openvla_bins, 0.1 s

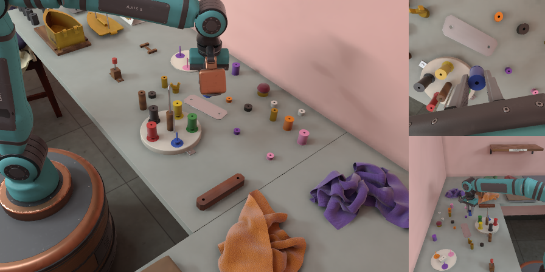R 11 -150 1152, -2 72 69, 100 0 4, 28. Base. Camera 817, 3 -73 -69

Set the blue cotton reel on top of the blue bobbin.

116 139 115 128 128 128 0 128 128 128
